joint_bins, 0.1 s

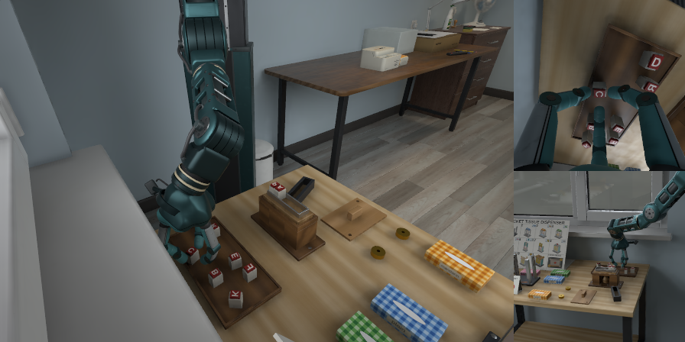R joints -16 34 40 -42 -69 -90, 559 65 39, -1 0 -100, -50 86 0, 31, tips 0 -24 153, 21 12 152, -21 12 152. Torso joints 746. Base. Camera 943 224 470, -85 -8 -53, -8 100 -2

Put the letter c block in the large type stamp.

128 130 123 127 130 130 53 128 128 128 128 128 128 128 128 128 128 128 128 128
